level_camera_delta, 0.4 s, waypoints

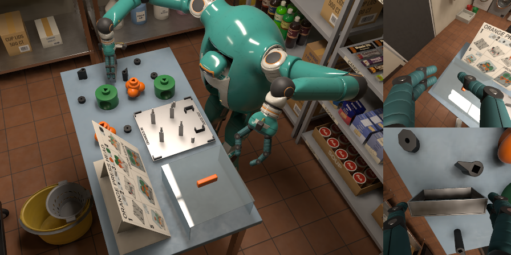R -345 1318 1386, 0 100 1, 7 1 -100, 126, tips 0 -84 140, 12 83 141, -12 83 141. L 203 997 654, -40 74 -55, -82 -1 58, 39, tips 0 29 146, 12 -27 147, -12 -27 147. Base. Camera 1376, 3 79 61, 100 -3 0

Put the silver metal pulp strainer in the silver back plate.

R500500500500500500488t500507503i500486506m500485505 L500500500500500500501t500500500i500500500m500500500 B500500500
